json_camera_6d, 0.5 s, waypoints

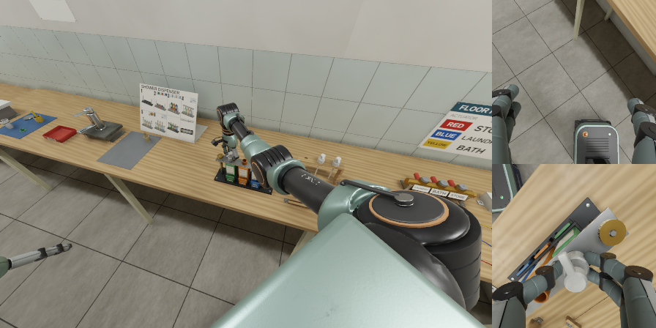R -69 -34 871, 0 68 74, -54 -62 57, 22, tips 0 -20 145, 12 19 146, -12 19 146. L -505 238 420, -20 34 92, 82 -45 34, 126, tips 0 75 145, 12 -74 147, -12 -74 147. Base. Head -35 47. Camera 1594, 0 -68 -73
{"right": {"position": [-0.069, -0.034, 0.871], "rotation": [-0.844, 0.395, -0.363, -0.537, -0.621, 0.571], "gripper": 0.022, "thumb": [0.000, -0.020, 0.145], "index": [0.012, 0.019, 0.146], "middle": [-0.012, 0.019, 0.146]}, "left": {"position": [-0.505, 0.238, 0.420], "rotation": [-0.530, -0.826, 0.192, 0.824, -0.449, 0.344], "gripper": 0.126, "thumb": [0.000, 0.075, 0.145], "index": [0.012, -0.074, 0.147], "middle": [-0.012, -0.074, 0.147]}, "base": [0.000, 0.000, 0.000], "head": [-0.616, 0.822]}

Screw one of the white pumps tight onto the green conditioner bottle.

{"right": {"position": [-0.071, -0.034, 0.871], "rotation": [-0.844, -0.390, 0.367, 0.536, -0.620, 0.573], "gripper": 0.007, "thumb": [0.000, 0.001, 0.136], "index": [0.012, 0.004, 0.141], "middle": [-0.012, 0.003, 0.141]}, "left": {"position": [-0.505, 0.238, 0.420], "rotation": [-0.530, -0.826, 0.194, 0.824, -0.449, 0.345], "gripper": 0.126, "thumb": [0.000, 0.075, 0.145], "index": [0.012, -0.074, 0.147], "middle": [-0.012, -0.074, 0.147]}, "base": [0.000, 0.000, 0.000], "head": [-0.616, 0.822]}
